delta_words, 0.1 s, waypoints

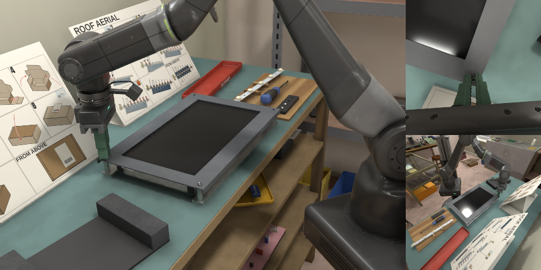R -237 490 866, 0 100 0, -7 0 -100, 7. Base. Camera 549, -2 47 88, 100 4 0

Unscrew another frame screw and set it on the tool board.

R right 0 ccw 42 close 7 B500500500
